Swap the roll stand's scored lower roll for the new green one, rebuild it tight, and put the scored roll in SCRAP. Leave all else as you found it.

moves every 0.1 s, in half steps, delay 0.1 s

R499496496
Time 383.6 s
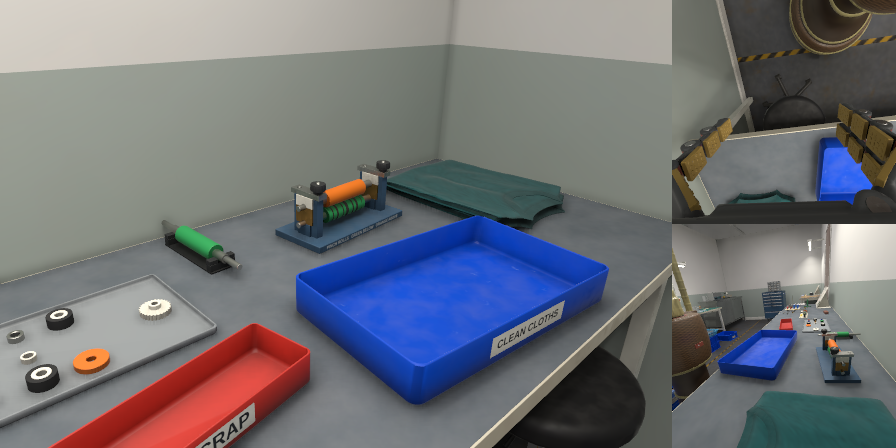C523 R655551415500600500421500438132e649411339

B502501500
B507503500
R499498498 B514507500
B522511500
B529514500
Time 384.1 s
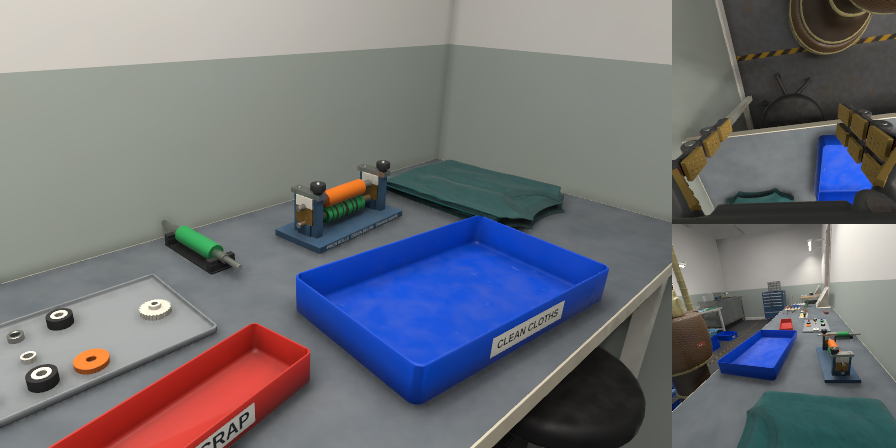C523 R652551417500600500421500438132e647411340

B535516500
B539518500
B543520501
B545522501
B546522500
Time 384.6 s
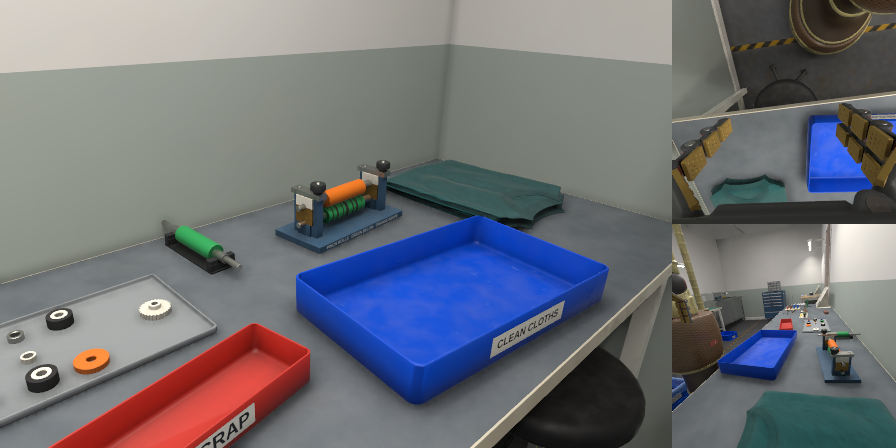C523 R632551426500600500422500438132e629411349

B545521500
B543520500
B540519501
B536517500
B531515500
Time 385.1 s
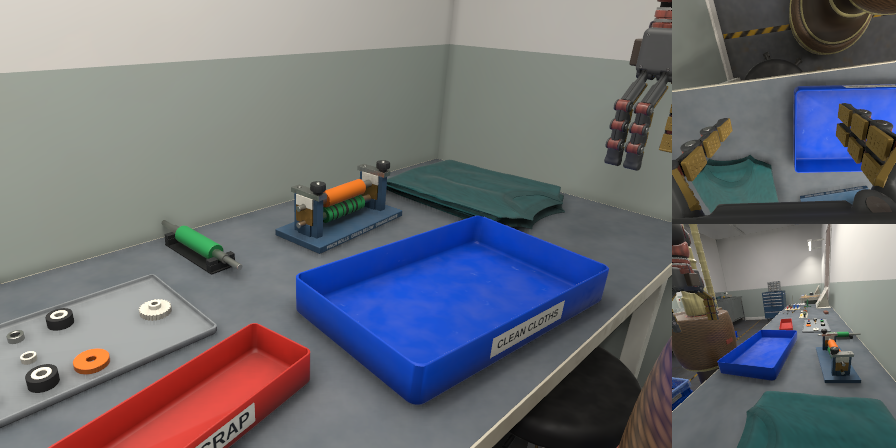C523 R611551437500600499422500438132e607411360

B524512500
B517508501
B509504500
hold
hold
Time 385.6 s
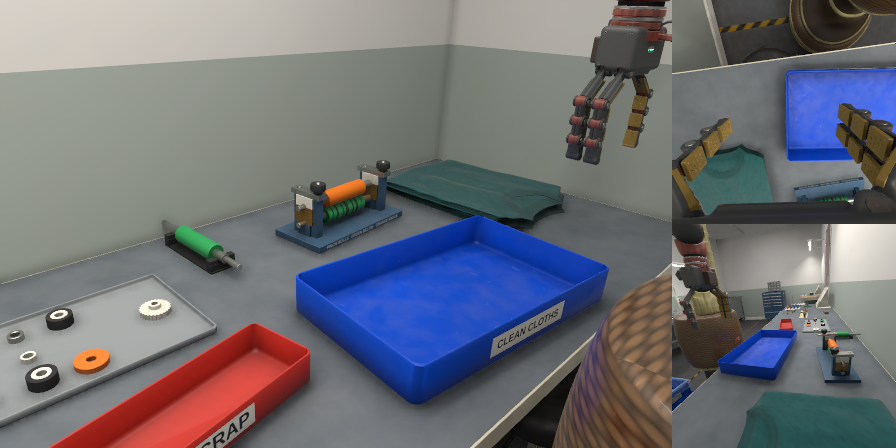C523 R601551441500600500422500438132e596411365

hold
hold
hold
hold
hold
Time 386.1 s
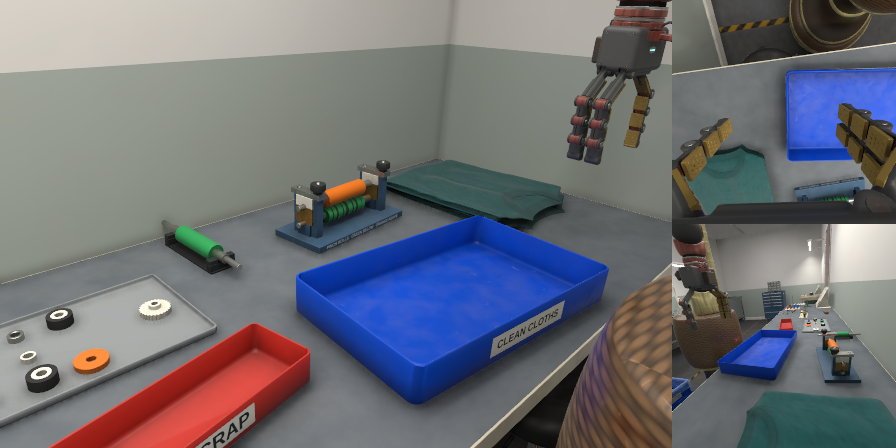C523 R601551442500600500422500438132e596411365

hold
R483500512500514500460
R463502533502528499460
R438506558502546499460
R424508572500558500500
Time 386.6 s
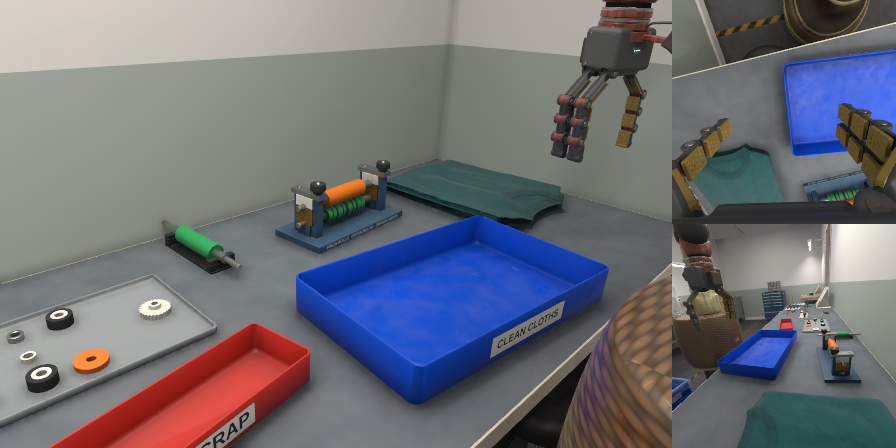C523 R597552446500600500414500449132e595412368

R416510579501564502500
R416510579503564501460
R416506579503566501460
R414506580503566501460
R415508582503566501460
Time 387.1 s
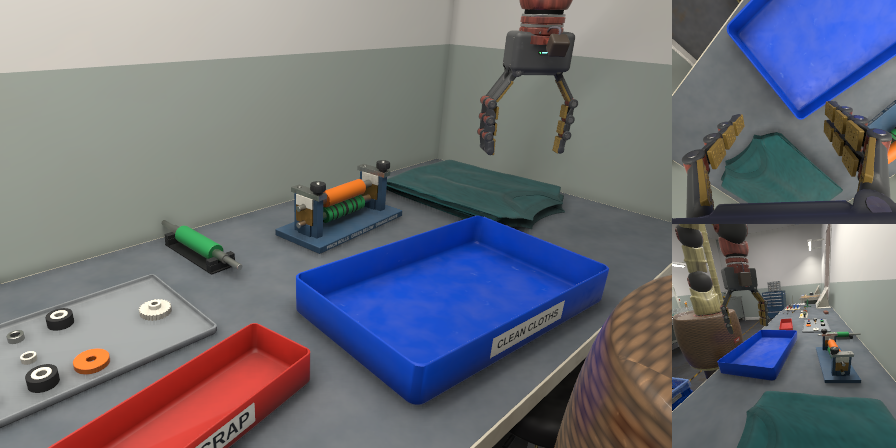C523 R576555467501600499400501504102e586420383

R415510582503566501460
R415510582503568503460
R414508580503568503461
R414508580503566501500
R415508582501566502500
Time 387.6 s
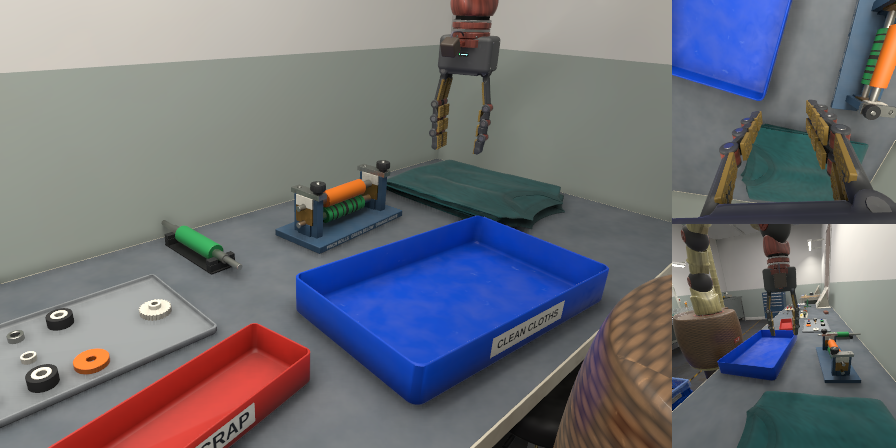C523 R554558488501600499419501559056e576433399

R415508582503568501500
R417508581503568501500
R419508576503564501500
R427508569503558501500
R446508549503542501500
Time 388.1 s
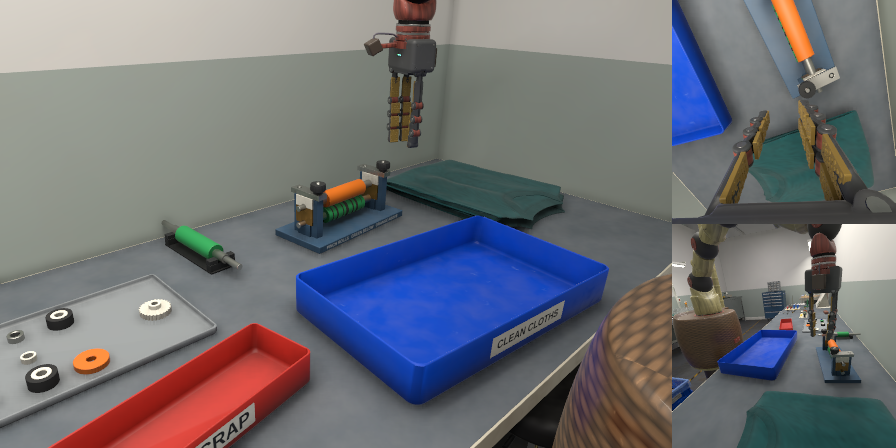C523 R532561509501600499464501593040e564453414

R468508531503526501500
R487504511503512503500
hold
hold
hold
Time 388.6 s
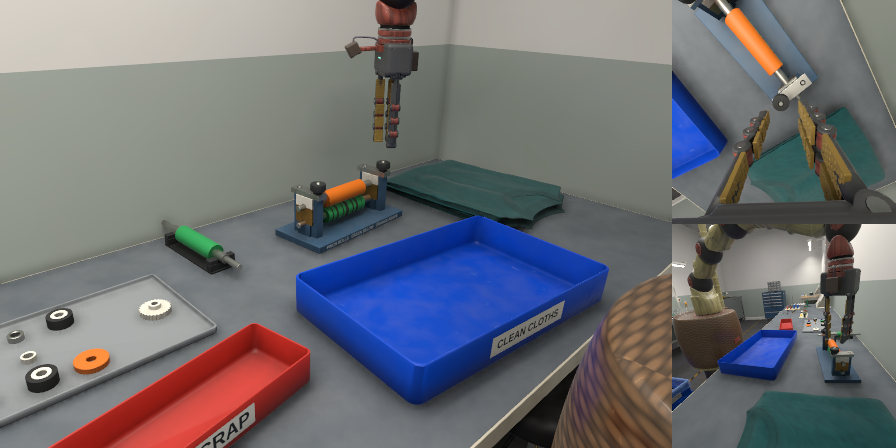C523 R526563515500600500481500598040e560463419

hold
hold
R499494496
hold
R500494494
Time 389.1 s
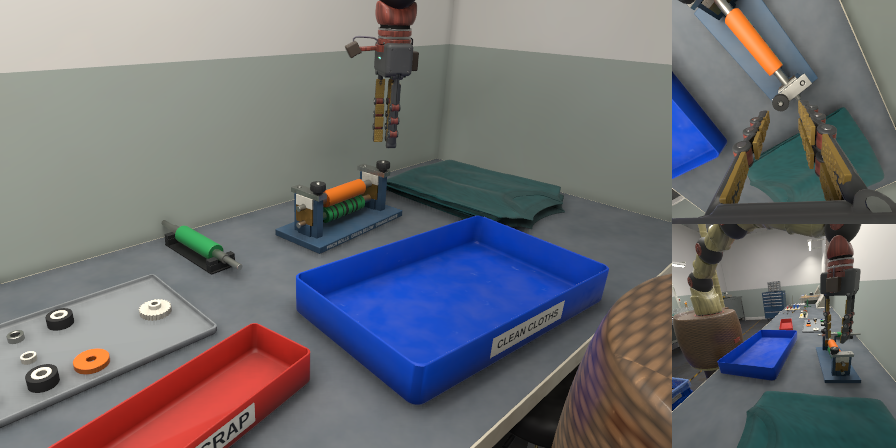C523 R526563515500600500480500598040e560463419

hold
hold
R497512492
R494528489499502498500
R493542488
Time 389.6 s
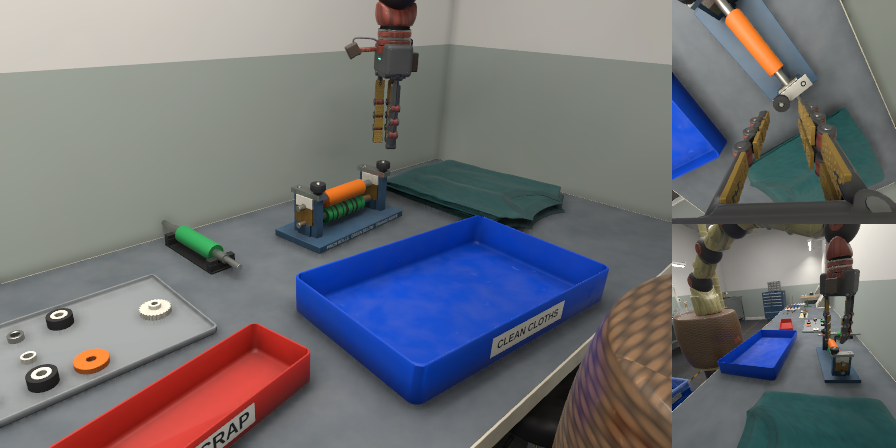C523 R526565514500600500480500598040e560463419

R492542490
R497536492
R500530494501500502476
R501516497
R501506497
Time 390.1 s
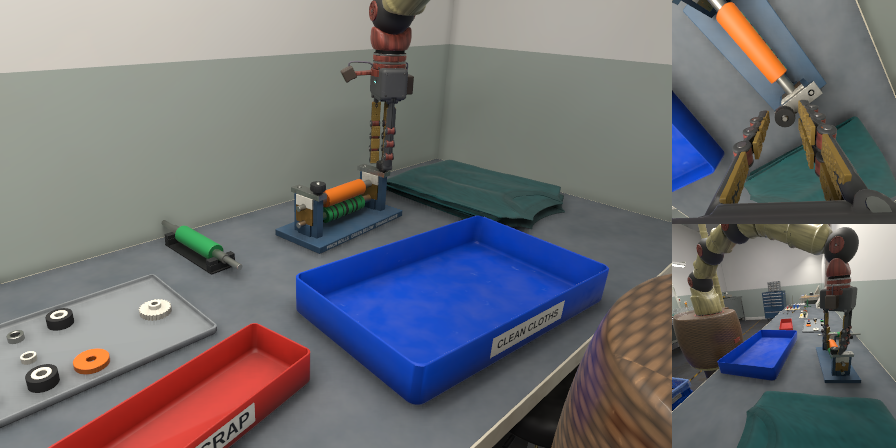C523 R525575513500600499481501598040e558467420

R499496498502500499500
R501496496
hold
hold
hold
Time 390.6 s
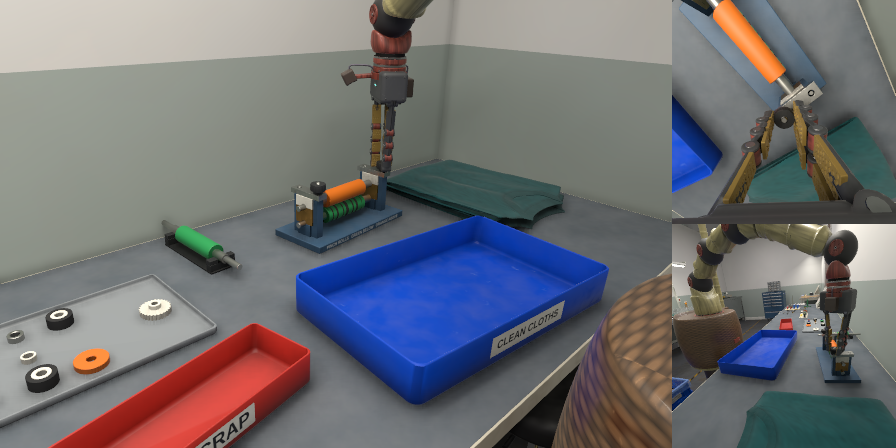C523 R525576513500600500481500598026e558468420

hold
R501496496500450500500
R501496496500400500500
R501496496500374500500
R501496496500374500500
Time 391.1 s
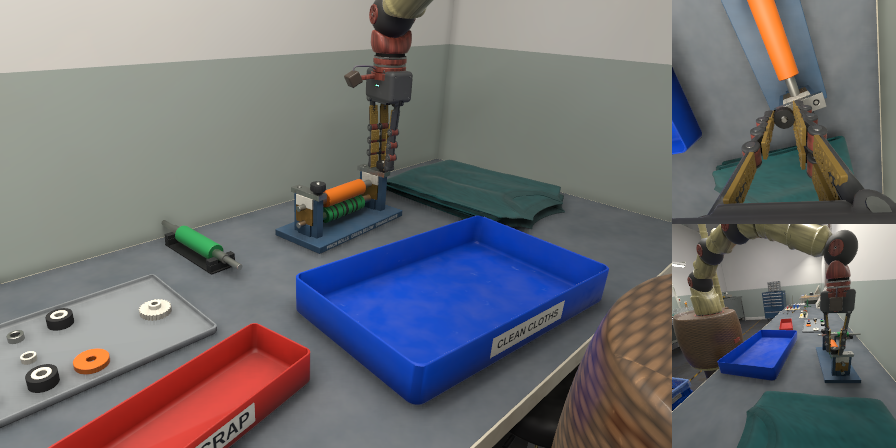C523 R525576513500600500442500581025e558468420

R501496496500374500500
R501496496500374500500
R502496495500372500500
R502496495500372500500
R502496495500374500500
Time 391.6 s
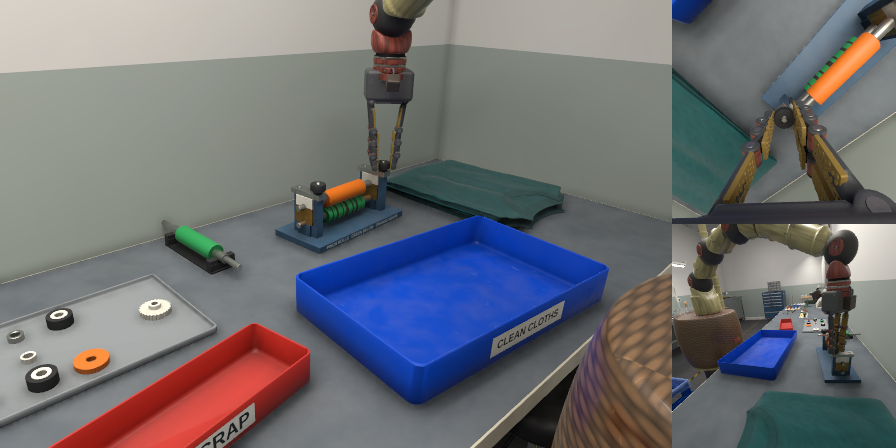C523 R525576513500600500401500484025e558468420

R502496495500374500500
R502496495500374500500
R502496495500372500500
R502496495500372500500
R502496495502374499500
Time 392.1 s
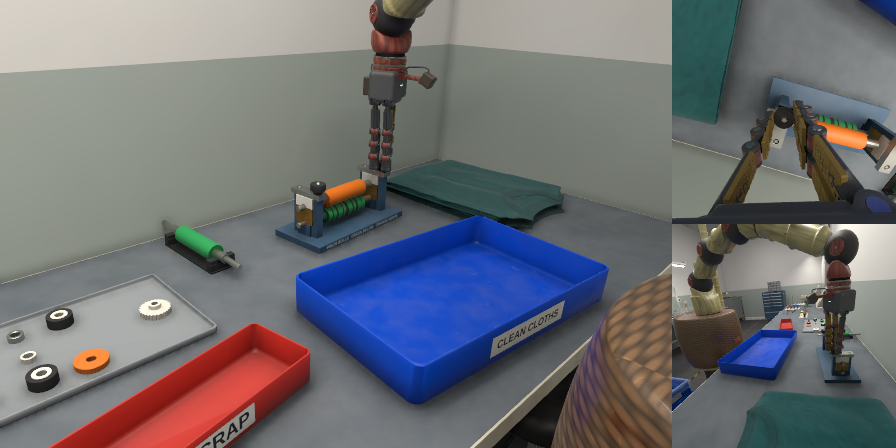C523 R524576513500600500471500404025e558468420

R502496495502374499500
R502496495502374499500
R502496495502372499500
R501496496502372499500
R501496496502374499500
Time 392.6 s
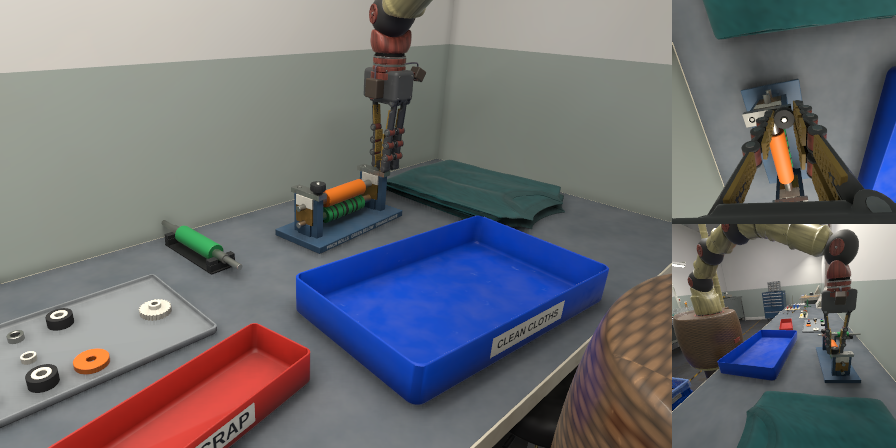C523 R524576513500600500573500431025e558468420

R501496496502382499511
R501496496502420499500
R501496496500464500500
R501496497500496500500
R501496497500510500500
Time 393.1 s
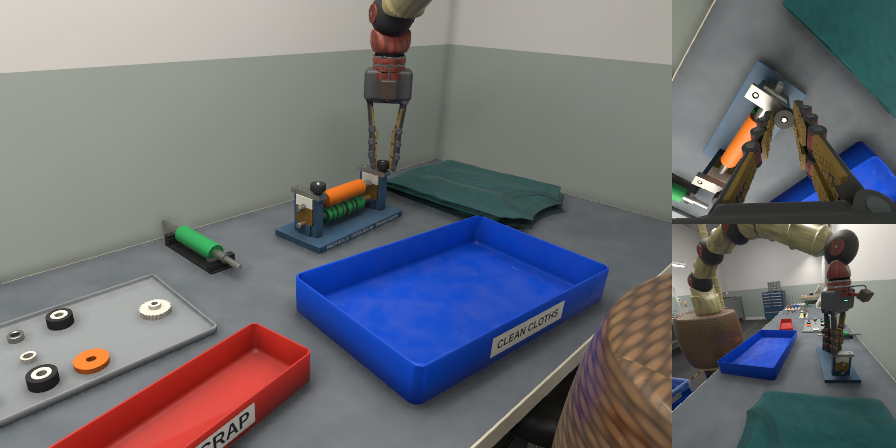C523 R524576513500600499600500493027e558468420

R501494497502514499500
R501494496502520499500
R499496496500556500500
R501496496500594500500
R501496497500618500500
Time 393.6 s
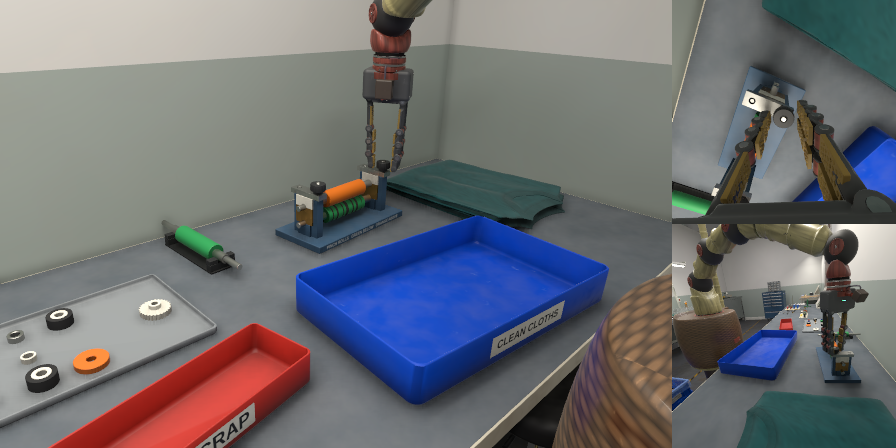C523 R524576513500600500593500464036e558468420

R501494497502622499500
R501496497500624500500
R501496496500624500500
R501496497500624500500
R501496496502622499500
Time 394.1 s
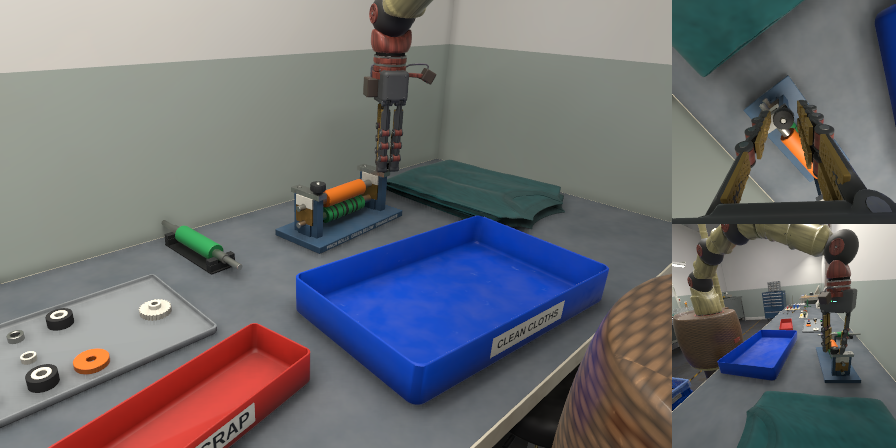C523 R525576513500600499513499401036e558468420

R501496496502622499500
R501496496500622500500
R501496496500624500500
R501496496500624500500
R499496496500622500500
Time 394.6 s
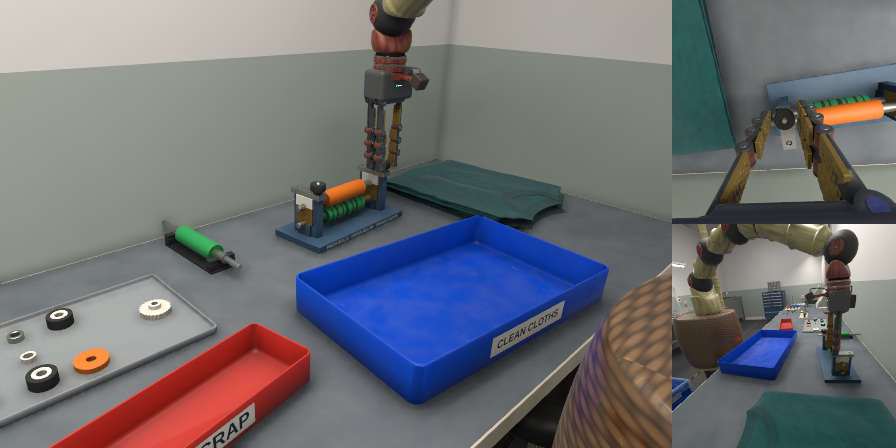C523 R525576513500600500419500442036e558468420

R499496496501622502500
R501496496502624499500
R501494496502624499500
R501496496500622500500
R501496496501622502500
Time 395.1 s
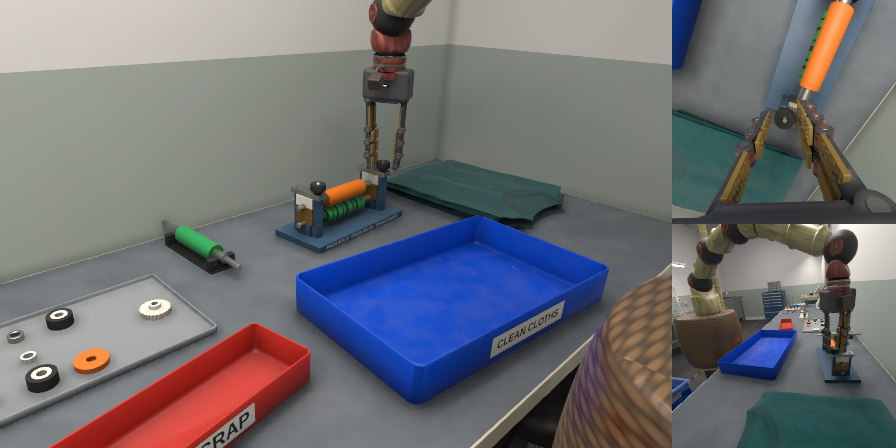C523 R525575513500600500410500544036e558468420

R501498497500622500500
R499496496500616500480
R499496496500582500500
R499494496500542500500
R501494496500514500500
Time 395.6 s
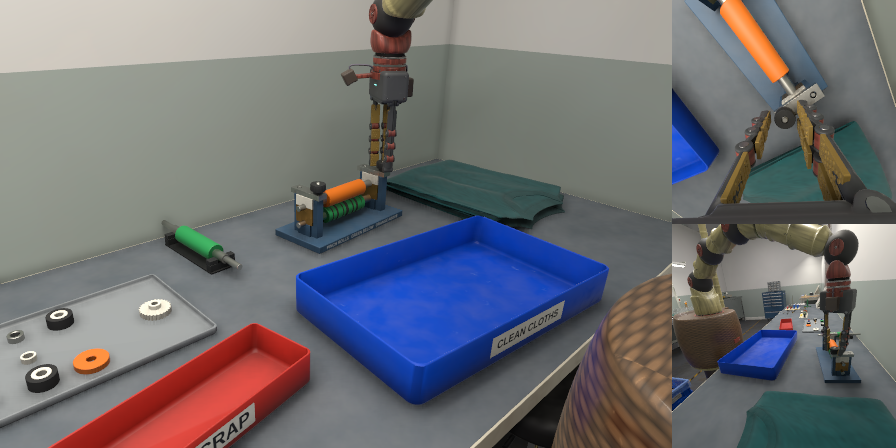C523 R525576513500600500478500598036e558468420

hold
hold
hold
hold
hold
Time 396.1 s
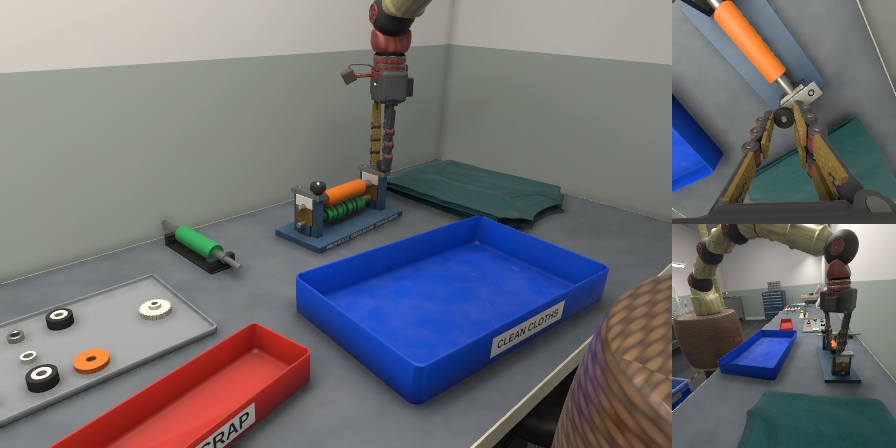C523 R525576513500600500481500598026e558468420

hold
R501496496500450500500
R501496496500400500500
R501496496500374500500
R501496496500374500500
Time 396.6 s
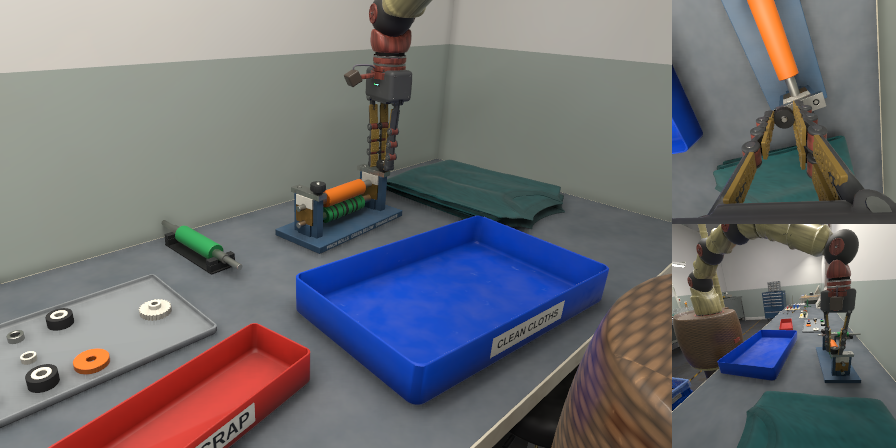C523 R525576513500600500442500581025e558468420

R501496496500372500500
R502496495500372500500
R502496495500374500500
R502496495500374500500
R502496495500374500500
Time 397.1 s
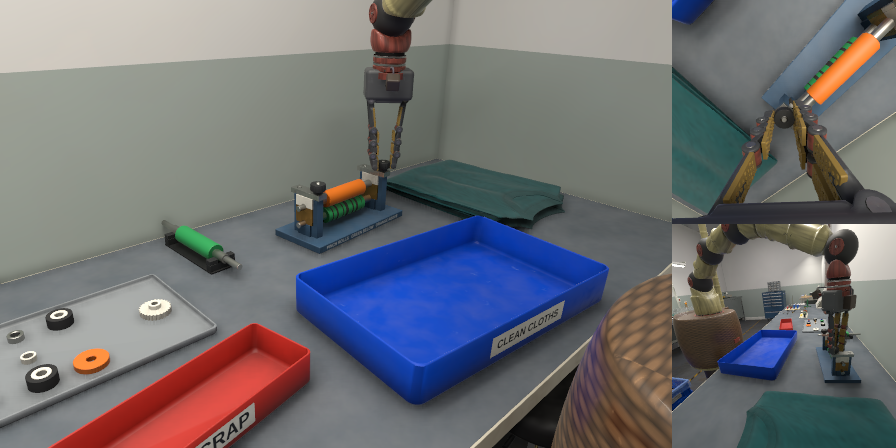C523 R525575513500600500401500484025e558468420

R502496495500374500500
R502496495500374500500
R502496495500372500500
R502496495500372500500
R502496495499374498500
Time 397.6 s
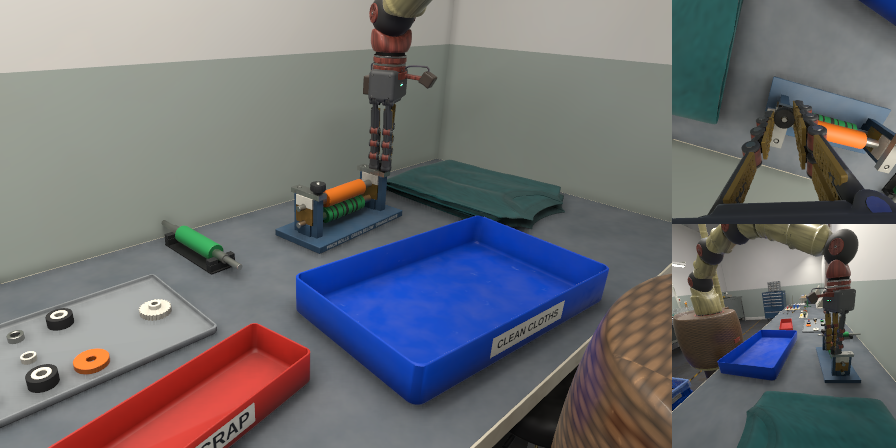C523 R524575513500600500471500404025e559468420

R501496496499374498500
R501496496499372498500
R501496496500372500500
R502496495500374500500
R502496495502374499500
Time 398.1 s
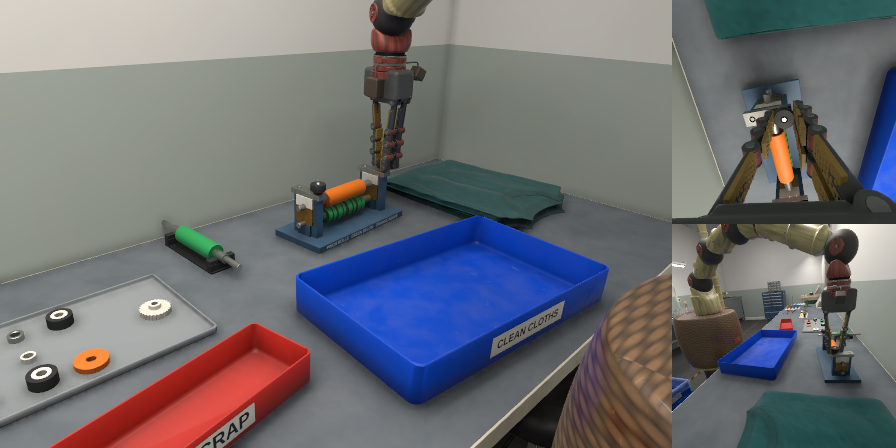C523 R524575513500600500572500431025e558468420

R501496496502382499511
R501496496500420500500
R501496496500464500500
R501496496500496500500
R501496496502508499500
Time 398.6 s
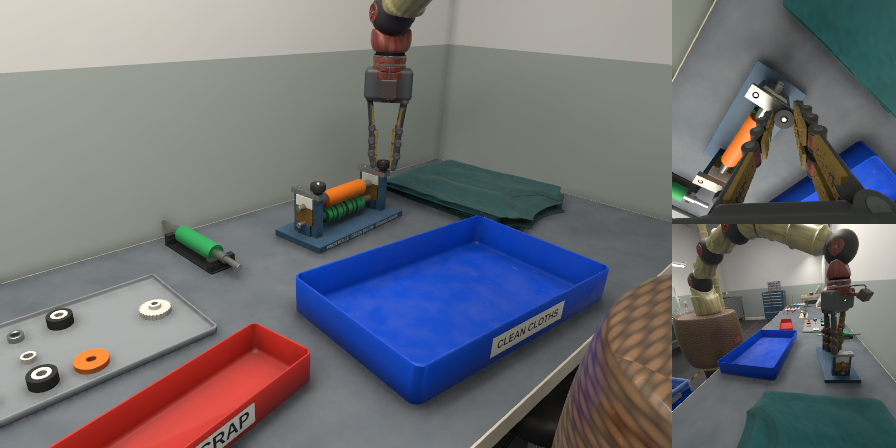C523 R525575513500600500600500493028e558468420

R501496497502514499500
R499496498500520500500
R501496497500556500500
R501496497500596500500
R501496496500618500500
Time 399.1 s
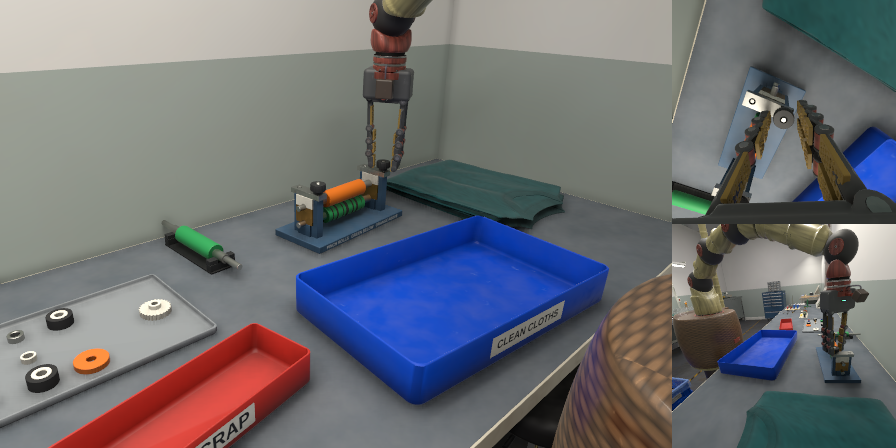C523 R525575513500600500589500455036e558468420

R501496496500622500500
R501496496500622500500
R499496498500624500500
R501496497500624500500
R501496496500622500500
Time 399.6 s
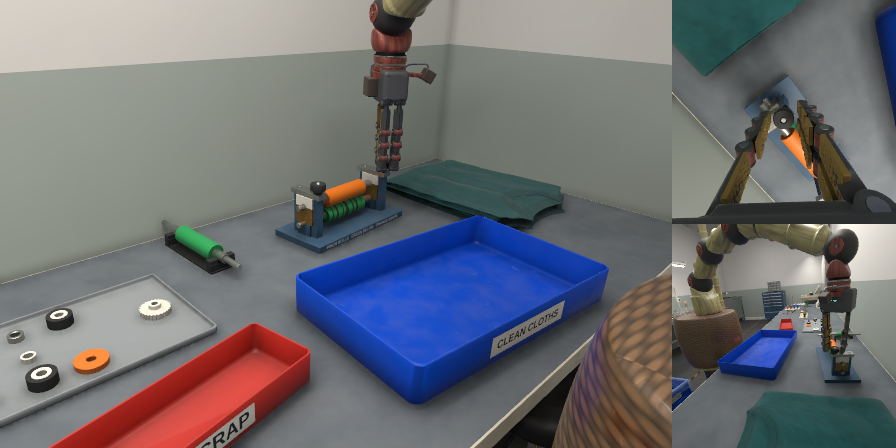C523 R525575513500600500513500401036e558468420

R501494496502622499500
R501494496502624499500
R501496496500624500500
R501498496500622500500
R501498496500622500500
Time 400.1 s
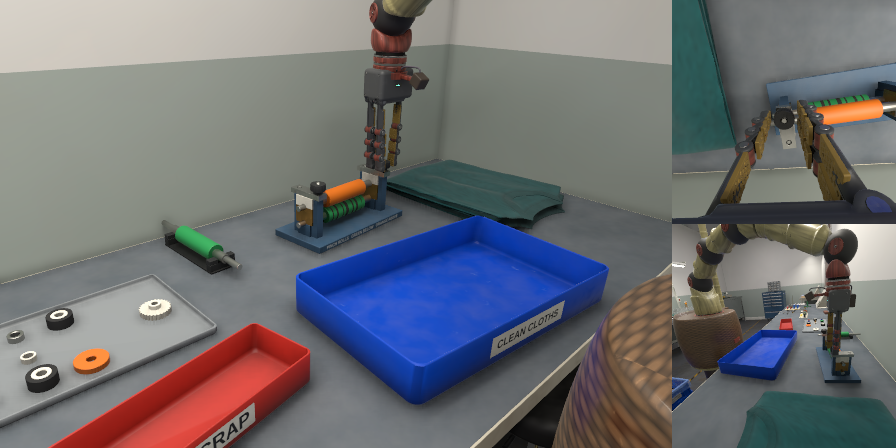C523 R525575513500600500419500442036e558468420

R499496496500624500500
R501494496501624502500
R501494496501622502500
R501496496500622500500
R499496496500622500500
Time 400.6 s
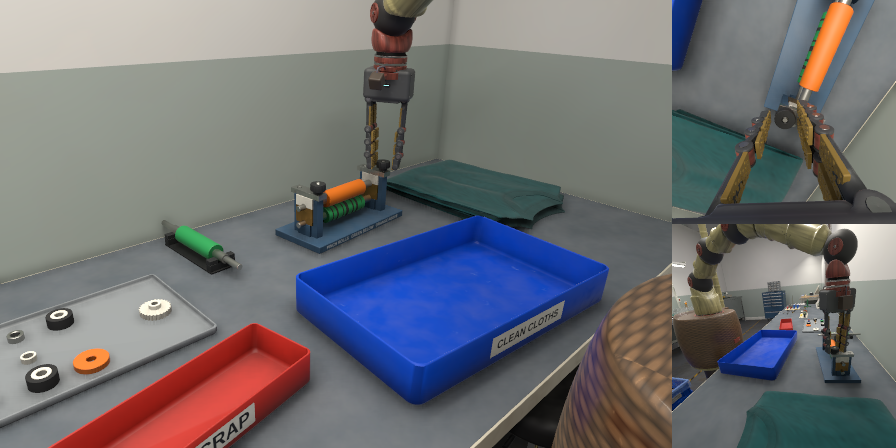C523 R525575513500600500410500544036e559468420

R499496496500624500500
R499496496500616500480
R501496496500582500500
R501496497502542499500
hold
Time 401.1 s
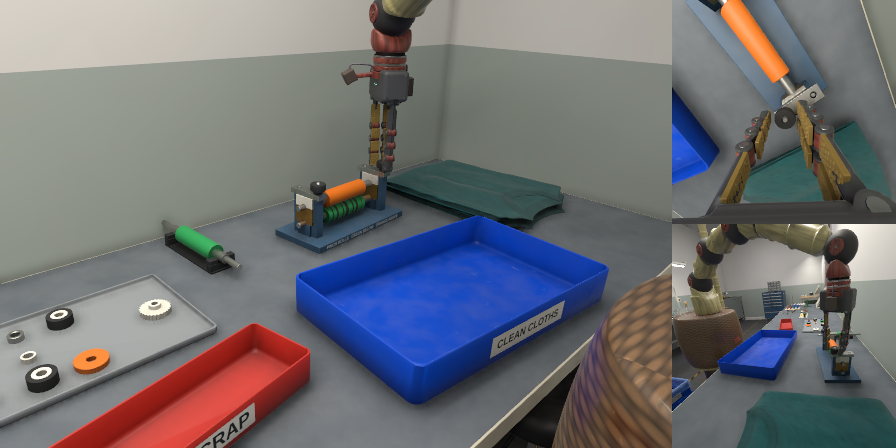C523 R525575513500600500480500598036e558468420

hold
R499496496500500500500
hold
hold
hold
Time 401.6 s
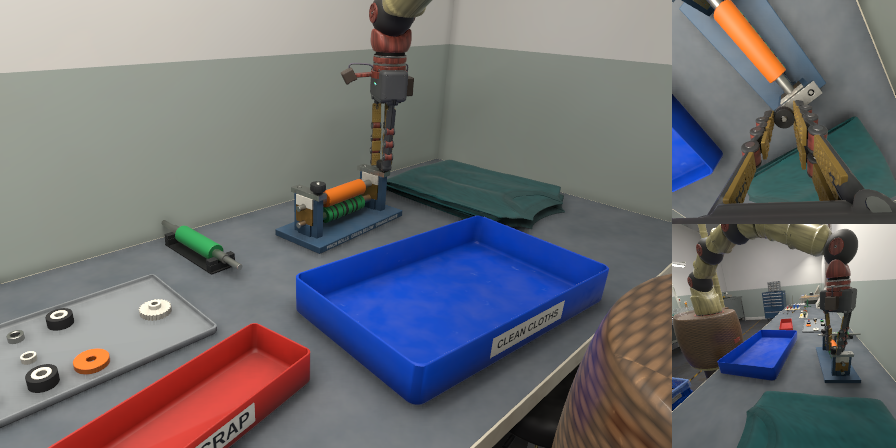C523 R525575513500600500481500598026e558468420

hold
R500496494500450500500
R501496496500402500500
R501496496500374500500
R500496494500372500500
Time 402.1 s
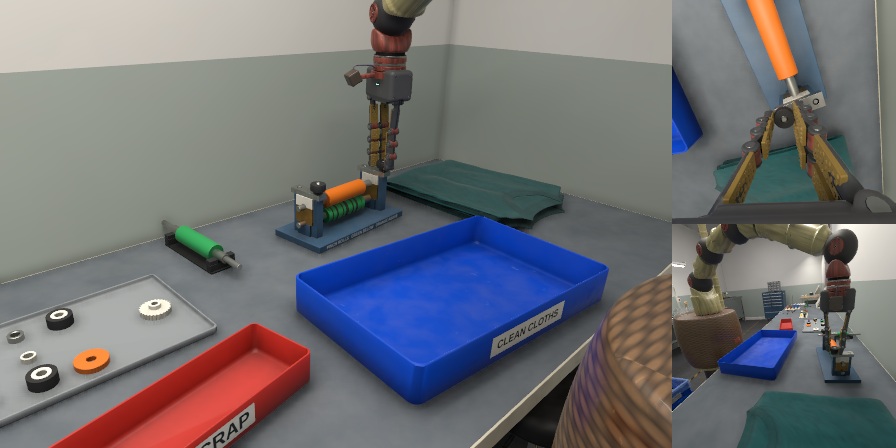C523 R525575513500600500442500582025e558468420

R500496494500372500500
R500496494499374498500
R502496493499374498500
R502496493499372498500
R502496495499372498500
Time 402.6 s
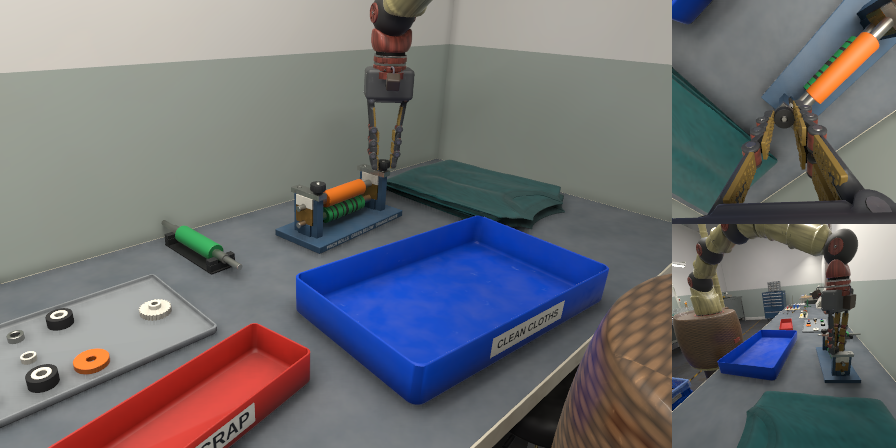C523 R525575513500600500404500473025e559467420

R502496495499372498500
R502496495499374498500
R502496495499374498500
R502496495501372497500
R502496495501372497500
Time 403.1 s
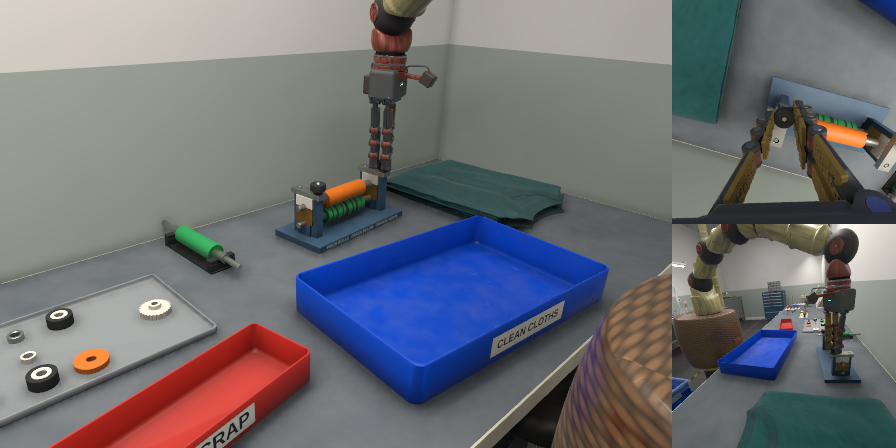C523 R524575513499600500470500405025e559468420

R502496495501372497500
R502496495502374499500
R502496495502374499500
R502496495502372499500
R501496496502372499500
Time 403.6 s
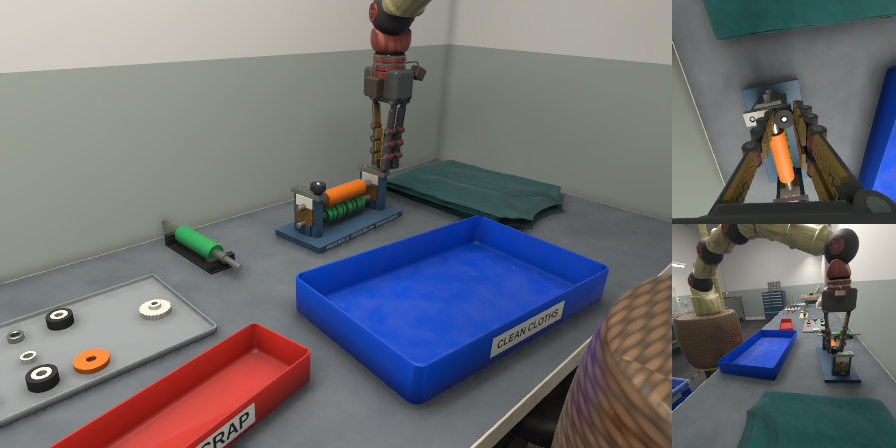C523 R524575513500600500579500439025e558468420

R501496496502380499511
R501496497500420500500
R501496497500464500500
R501496497502496499500
R501496497502508499500
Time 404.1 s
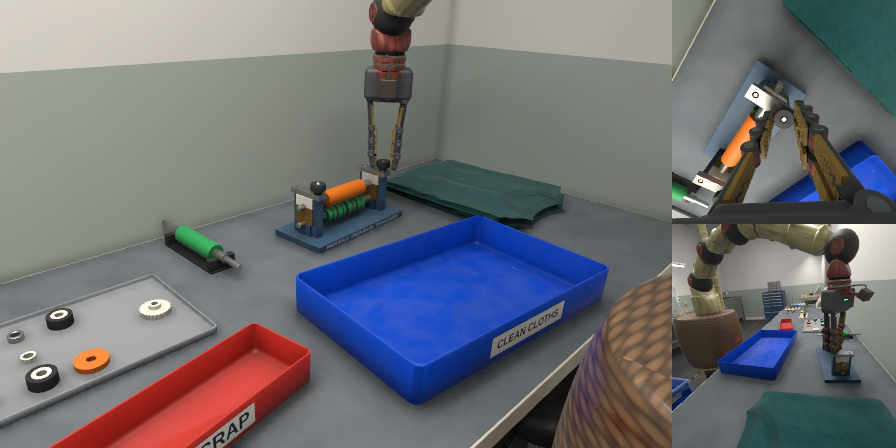C523 R525575513500600499600500493031e558468420

R501496496500514500500
R501496496500520500500
R499496498500556500500
R499496498500596500500
R501496497500618500500
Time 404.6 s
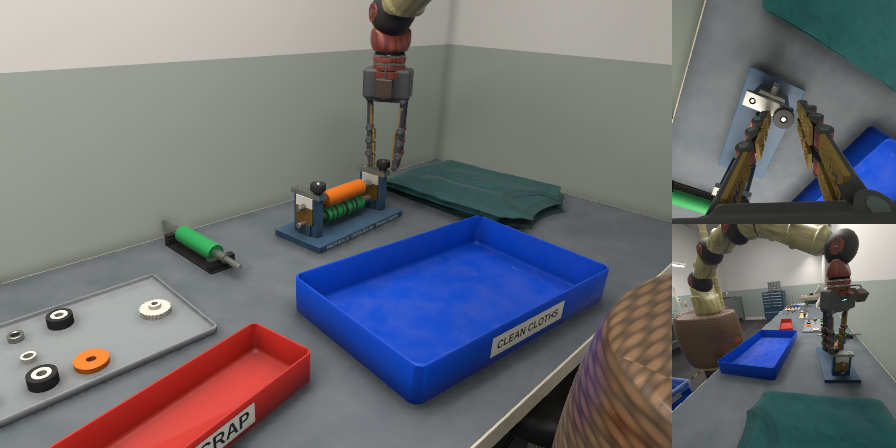C523 R525575513500600500593500464037e558468420

R501494497502622499500
R501494496502622499500
R501496496500624500500
R501496496500624500500
R501496497500622500500
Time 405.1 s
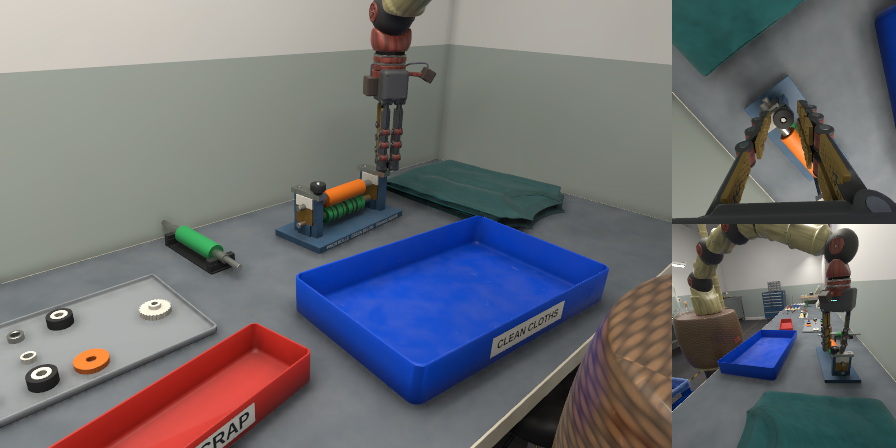C523 R525575513500600500513500401037e558468420

R501496496502622499500
R501496496500624500500
R501496496500624500500
R501496496500622500500
R501496496502622499500
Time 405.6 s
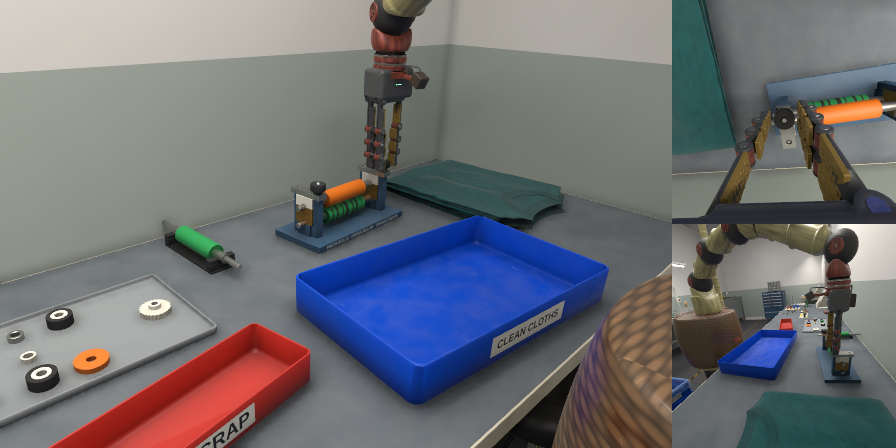C523 R525575513500600500419500442037e558468420

R499496496502622499500
R501496496500624500500
R501496496501624502500
R501496497501624502500
R499496496500622500500
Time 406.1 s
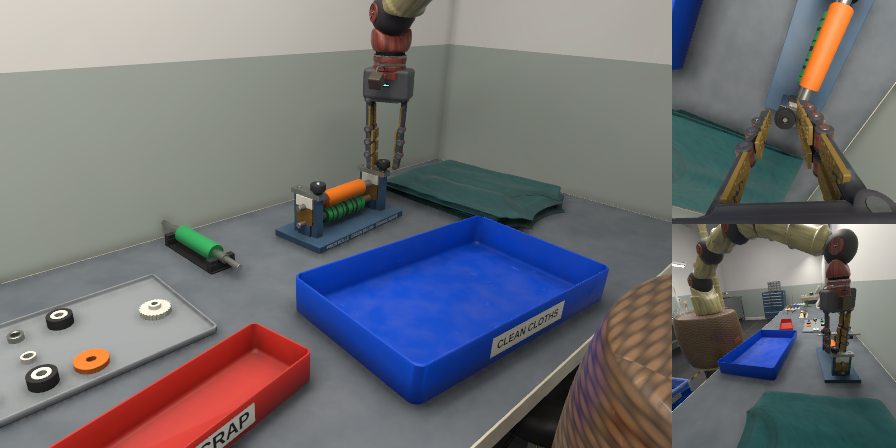C523 R525575513500600500410500544037e558468420

R499496496500622500500
R499496496500616500480
R501496496500582500500
R501496496500542500500
hold
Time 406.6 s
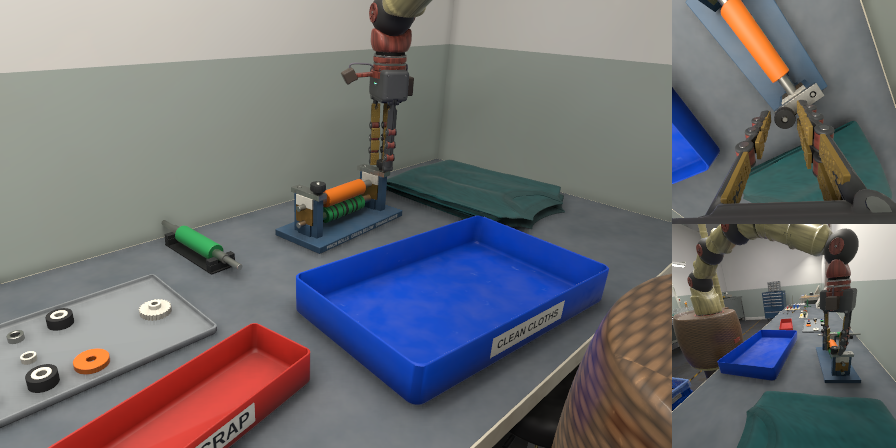C523 R525575513500600499478501598034e558468420

hold
hold
hold
hold
R501494496500450500500
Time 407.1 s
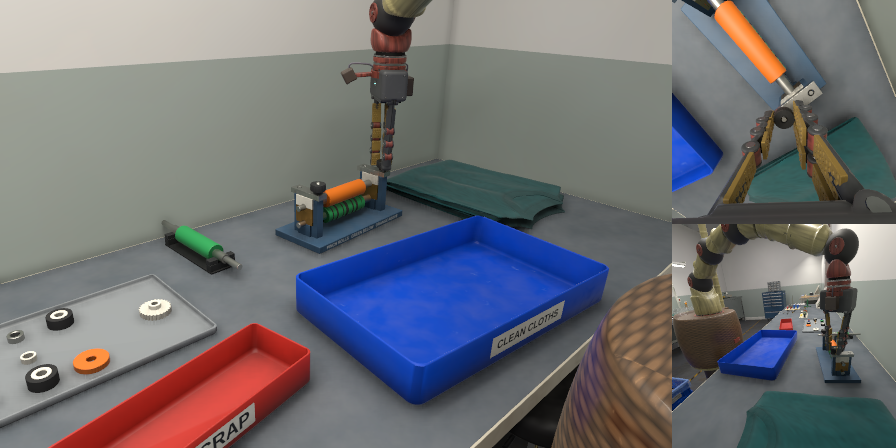C523 R525575513500600500481500598026e558468420

R501494496500402500500
R501494496500374500500
R501494496500374500500
R502494495500374500500
R502494495500372500500
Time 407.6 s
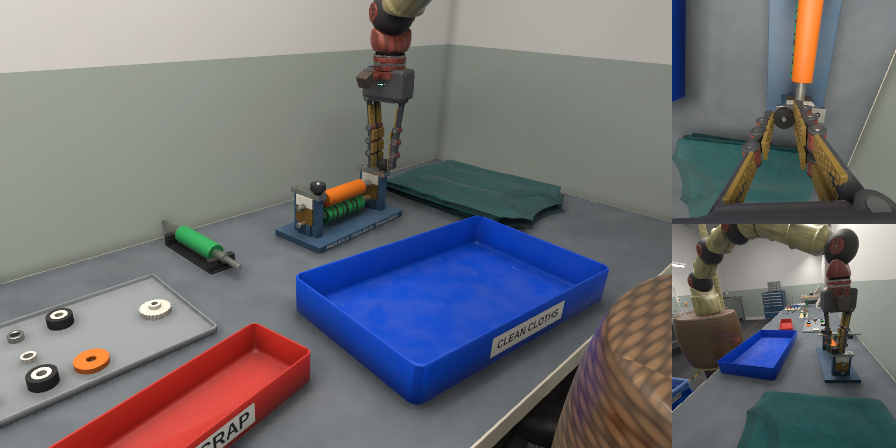C523 R525575513500600500413500549025e558468420

R502494495500372500500
R502494495500372500500
R502494495500374500500
R502494495500374500500
R502494495500372500500
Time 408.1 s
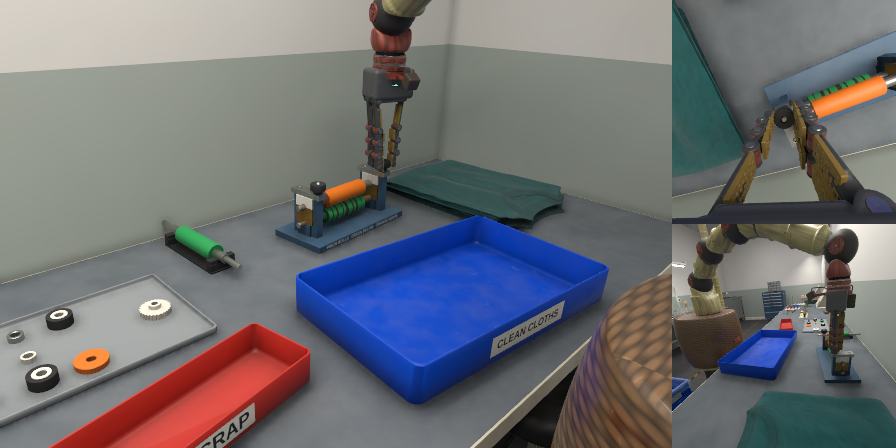C523 R525575513500600500417500444025e558468420

R502494495500372500500
R501494496500372500500
R501494496499374498500
R501494496499374498500
R502494495500372500500
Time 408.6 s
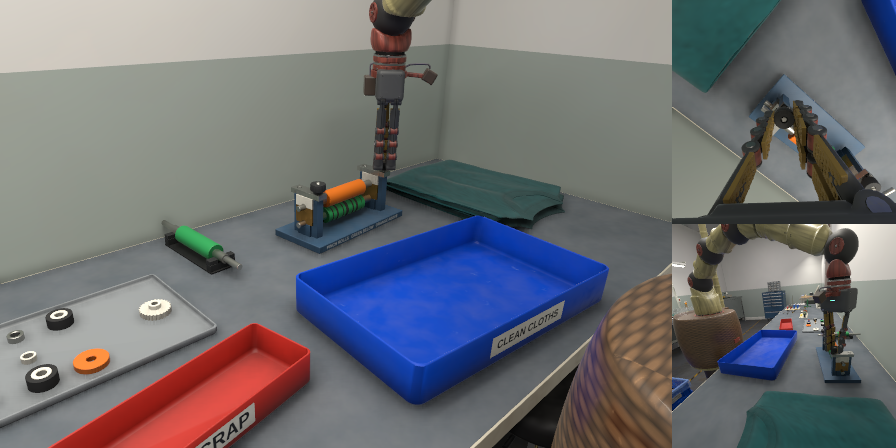C523 R524575513500600500514500401025e558468420

R502494495500372500500
R502494495499374498500
R501494496499374498500
R501494496500380500511
R501494496502420499500
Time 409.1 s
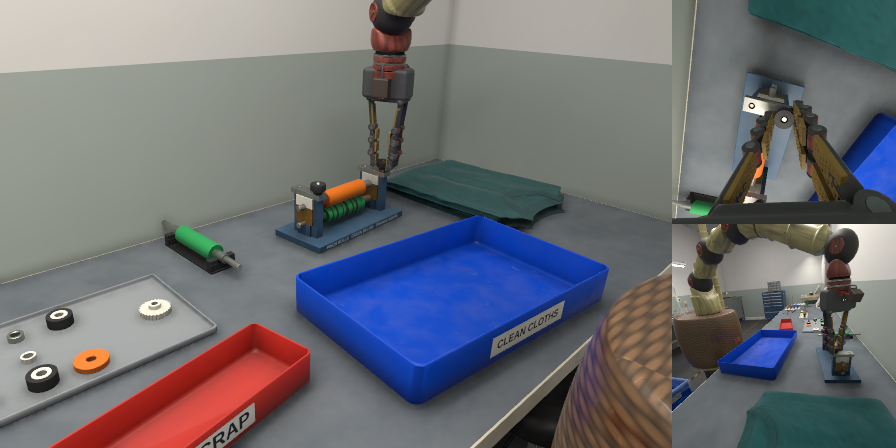C523 R524575513500600500595500468025e558468420

R501494496502466499500
R501494496500496500500
R501494496500508500500
R501496497500512500500
R499498498500520500500
